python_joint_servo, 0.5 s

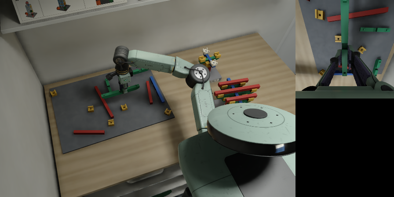R joints 20 105 -83 83 -76 98 -26, 744 221 146, 0 0 -100, 100 3 0, 15. Torso joints 612. Base. Camera -95 398 1250, 54 -20 -81, -33 -94 1
arm.servo_j([0.354, 1.837, -1.448, 1.456, -1.319, 1.716, -0.460])
arm.gripper.move(0.015)
torso.move(0.612)
base.move(0.000, 0.000, 0.000)

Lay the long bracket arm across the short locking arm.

arm.servo_j([0.618, 1.859, -1.377, 1.514, -1.289, 1.777, -0.635])
arm.gripper.move(0.000)
